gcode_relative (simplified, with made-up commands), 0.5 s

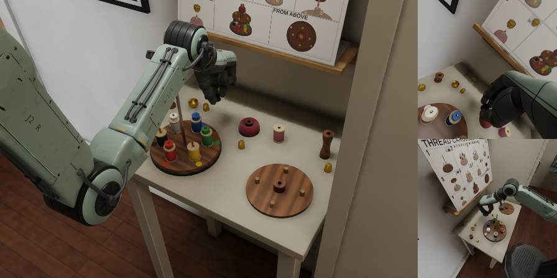R 582 189 129, 2 -4 -100, 92 38 1, 12, tips 20 41 148, 31 71 150, 8 72 149, -13 52 68. Camera 41 -454 800, 44 56 -70, 73 -67 -8

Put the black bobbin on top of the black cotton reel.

G91 G1 X-50.9 Y68.7 Z41.0 A-1.6 B-0.7 C16.9 S0.0
